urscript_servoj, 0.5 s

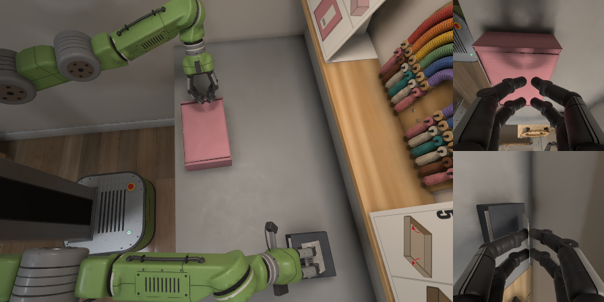R joints 7 55 21 17 20 -51 5, 884 -271 177, 75 -1 -66, 66 -1 75, 0, tips 18 -5 145, 18 7 145, -18 7 147, -18 -4 145. L joints 16 41 37 25 76 -132 -138, 664 246 146, 6 -45 -89, 100 6 3, 6, tips 19 11 146, 18 -11 147, -18 -11 146, -18 11 146. Torso joints 645. Base. Camera 706 -198 799, 1 35 -94, 99 -10 -2
servoj([0.1162, 0.9571, 0.3696, 0.2890, 0.3495, -0.8967, 0.0871]) # right
rq_move(255) # right
set_thumb([0.018, -0.005, 0.145]) # right
set_index([0.018, 0.007, 0.145]) # right
set_middle([-0.018, 0.007, 0.147]) # right
set_ring([-0.018, -0.004, 0.145]) # right
servoj([0.2798, 0.7123, 0.6377, 0.4370, 1.3344, -2.3114, -2.4086]) # left
rq_move(243) # left
set_thumb([0.019, 0.011, 0.146]) # left
set_index([0.018, -0.011, 0.147]) # left
set_middle([-0.018, -0.011, 0.146]) # left
set_ring([-0.018, 0.011, 0.146]) # left
set_torso([0.645])
set_base([0.000, 0.000, 0.0000])

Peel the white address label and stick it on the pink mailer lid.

servoj([0.1155, 0.9878, 0.3543, 0.2774, 0.3498, -0.9038, 0.0916]) # right
set_thumb([0.018, 0.002, 0.141]) # right
set_index([0.018, -0.007, 0.139]) # right
set_middle([-0.018, -0.011, 0.138]) # right
set_ring([-0.018, 0.011, 0.138]) # right
set_index([0.018, -0.011, 0.146]) # left
set_base([0.000, 0.000, -0.0005])
